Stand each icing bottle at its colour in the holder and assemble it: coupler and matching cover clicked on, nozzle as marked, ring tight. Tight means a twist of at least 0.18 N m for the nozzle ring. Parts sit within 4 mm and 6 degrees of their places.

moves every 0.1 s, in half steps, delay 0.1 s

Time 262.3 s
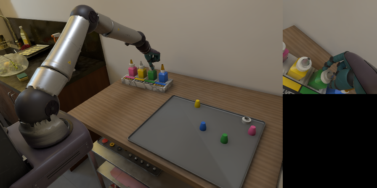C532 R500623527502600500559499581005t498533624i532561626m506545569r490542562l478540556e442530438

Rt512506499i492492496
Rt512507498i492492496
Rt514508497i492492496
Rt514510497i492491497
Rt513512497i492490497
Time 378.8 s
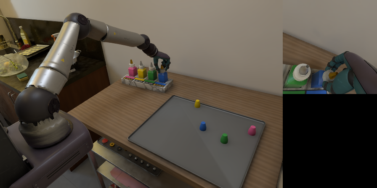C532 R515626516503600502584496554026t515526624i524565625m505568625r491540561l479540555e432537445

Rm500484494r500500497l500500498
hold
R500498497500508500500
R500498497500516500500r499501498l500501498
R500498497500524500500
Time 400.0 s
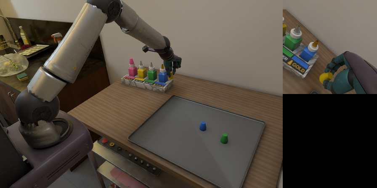C532 R521618494502600504550496586016t514529624i524560626m506560626r490542556l478542551e463515412

R405456609
R405454609
R405454609
R405456609
R405462609
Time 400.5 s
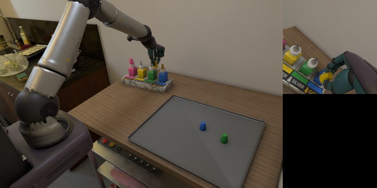C532 R502609517502600504550496586016t514529624i524560626m506560626r490542556l478542551e445516426

R407470607501500499500
R422494592
R439518569
R464524540
R482516519
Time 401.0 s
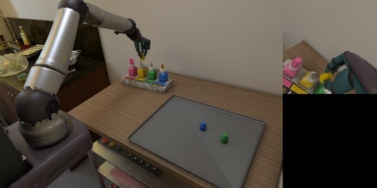C532 R486608536503600504550495586016t514529624i524560626m506560626r490542556l478542551e434524436

hold
hold
hold
R499510499503500500500
R499520499504500499500
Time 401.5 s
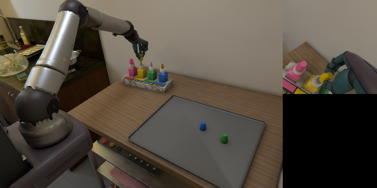C532 R485609538503600505550495586016t514529624i524560626m506560626r490542556l478542551e434525437

R500532497506500500500
R500534497
R501532496
R501524496
R501516496
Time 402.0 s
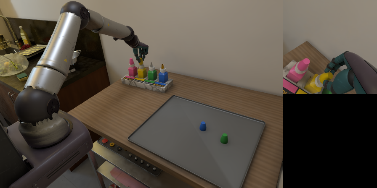C532 R485616538503600507550493586016t514529624i524560626m506560626r490542556l478542551e435527438

R500508497
hold
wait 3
R500502497
R500508497
R500512497
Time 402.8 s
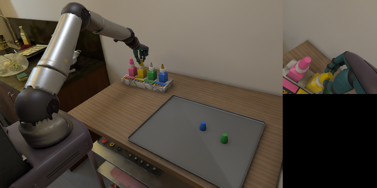C532 R485617538503600507550492586016t514529624i524560626m506560626r490542556l478542551e435527439

R500516497t502517495m500490495r500501500
R500520497t503519495i498491497m500489495
R499526496t503521493i498490496m500489494
R499530496
R499534496m499489495
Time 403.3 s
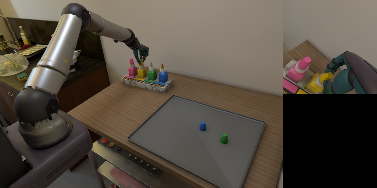C532 R485618538503600508551492586016t514528624i523559625m506560625r490543556l478542551e435528439

R500496497t503522493
hold
hold
hold
hold
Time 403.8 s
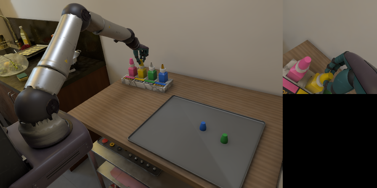C532 R485618538503600507550493586016t514529624i523559625m505560625r490543556l478542551e435528439

hold
R499498496t502511498i499495499m500494498
Rt500499500i500499500m500499500
R499496496t500498500i500502500m500502500
R500490494t500496500i500504500m500504500
R504468487t501491500i500512500m500513500r500499502l500499501
